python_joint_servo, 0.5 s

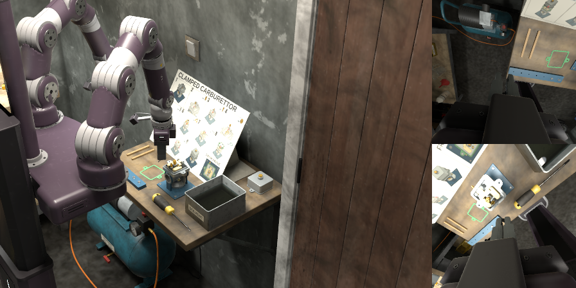R joints -29 35 16 112 14 15 50, 366 -3 166, 0 7 -100, -57 -82 -6, 5. L joints 26 15 48 90 0 26 -26, 380 343 179, 1 0 -100, -1 -100 0, 12. Torso joints 863. Base. Camera -500 -1341 1255, 53 64 -55, 77 -63 0
right.servo_j([-0.505, 0.620, 0.271, 1.962, 0.247, 0.260, 0.874])
right.gripper.move(0.005)
left.servo_j([0.448, 0.261, 0.843, 1.573, 0.004, 0.452, -0.460])
left.gripper.move(0.012)
torso.move(0.863)
base.move(0.000, 0.000, 0.000)

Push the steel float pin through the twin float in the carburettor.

right.servo_j([-0.082, 0.696, 0.389, 1.731, 1.023, 0.694, 0.363])
right.gripper.move(0.000)
left.servo_j([0.449, 0.262, 0.843, 1.573, 0.005, 0.453, -0.461])
